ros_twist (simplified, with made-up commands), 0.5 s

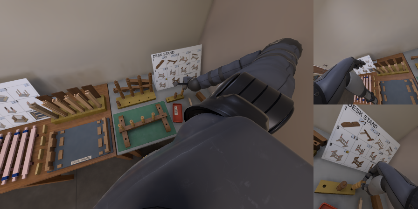R 353 -519 129, 6 -5 -100, 73 -68 8, 0, tips 15 37 124, 16 57 125, 7 44 64, -10 41 57, -21 41 52. L 562 217 616, 0 0 -100, -100 0 0, 96, tips 15 12 123, 21 -106 124, 4 -106 125, -13 -107 122, -28 -104 102. Base. Head -41 62. Camera 99 -43 801, 36 -31 -88, -65 -76 0

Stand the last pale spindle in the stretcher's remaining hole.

right_twist: {linear: {x: 0.044, y: 0.081, z: 0.155}, angular: {x: 0.00, y: 0.00, z: 0.00}}
right_gripper: {position: 0.000}
right_thumb: {thumb_x: 0.000, thumb_y: 0.000, thumb_z: 0.000}
right_index: {index_x: 0.000, index_y: 0.000, index_z: 0.000}
right_middle: {middle_x: 0.000, middle_y: 0.002, middle_z: -0.001}
right_ring: {ring_x: 0.000, ring_y: 0.003, ring_z: -0.002}
right_little: {little_x: -0.001, little_y: 0.002, little_z: -0.002}
left_twist: {linear: {x: 0.000, y: 0.000, z: 0.000}, angular: {x: 0.00, y: 0.00, z: 0.00}}
left_gripper: {position: 0.096}
left_thumb: {thumb_x: 0.000, thumb_y: 0.000, thumb_z: 0.000}
left_index: {index_x: 0.000, index_y: 0.000, index_z: 0.000}
left_middle: {middle_x: 0.000, middle_y: 0.000, middle_z: 0.000}
left_ring: {ring_x: 0.000, ring_y: 0.000, ring_z: 0.000}
left_little: {little_x: 0.000, little_y: 0.000, little_z: 0.000}
cmd_vel: {linear: {x: 0.000, y: 0.000}, angular: {z: 0.000}}
head: {pan: 0.00, tilt: 0.00}
